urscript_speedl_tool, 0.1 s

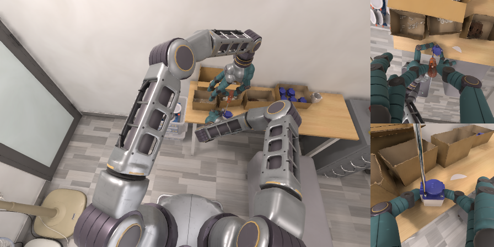R 295 1132 727, 56 50 66, 77 -2 -64, 56, tips 0 -44 223, 37 138 227, 0 40 225, -37 125 232. L 271 871 727, -2 100 2, 100 2 5, 19, tips 0 26 231, 37 -124 233, 0 -21 233, -37 -124 232. Camera 1167, 0 86 51, 100 0 0

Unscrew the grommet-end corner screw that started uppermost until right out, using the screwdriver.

speedl(in_tool([0.000, 0.000, 0.000, 0.00, 0.00, 0.00]), a=5) # right
rq_move(203) # right
set_thumb([0.000, 0.000, 0.000]) # right
set_index([0.000, 0.000, 0.000]) # right
set_middle([0.000, 0.000, 0.000]) # right
set_ring([0.000, 0.000, 0.000]) # right
speedl(in_tool([0.000, -0.002, -0.008, -0.03, 0.04, 1.67]), a=5) # left
rq_move(250) # left
set_thumb([0.000, 0.000, 0.000]) # left
set_index([0.000, 0.000, 0.000]) # left
set_middle([0.000, 0.000, 0.000]) # left
set_ring([0.000, 0.000, 0.000]) # left
